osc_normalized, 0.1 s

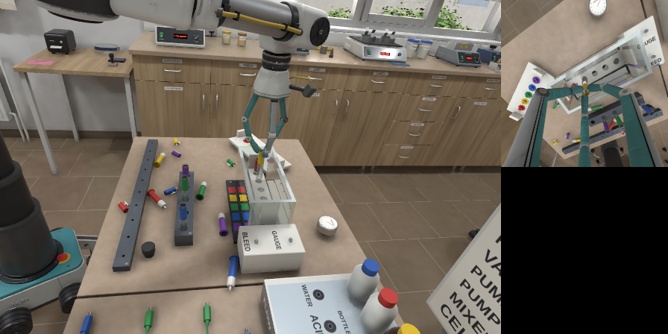R 579 -499 162, 0 0 -100, -100 -4 0, 10, tips 0 -9 199, 11 6 199, -11 7 199. Base. Camera 151 -961 526, 54 63 -55, 80 -59 10

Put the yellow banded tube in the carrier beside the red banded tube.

[0.004, 0.000, -0.015, 0.000, 0.000, 0.000, 1.00, 0.000, 0.000, 0.000, 0.000, 0.000, 0.000, 0.000, 0.000, 0.000, 0.000, 0.000, 0.000]
